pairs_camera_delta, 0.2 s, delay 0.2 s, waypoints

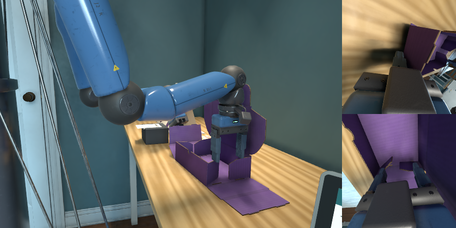R 170 122 687, 0 98 20, 93 -7 35, 75. L 54 115 961, 29 92 -27, 31 -36 -88, 0. Base. Camera 309, 0 -99 -16

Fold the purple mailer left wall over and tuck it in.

R: position x=+0 y=+12 z=+2 rotation rx=+0.3 ry=+0.3 rz=+0.8 grip=-1 | L: position x=+12 y=-16 z=-31 rotation rx=-8.2 ry=-0.4 rz=-5.4 | base forward=+0 left=+1 turn_left=+0.0
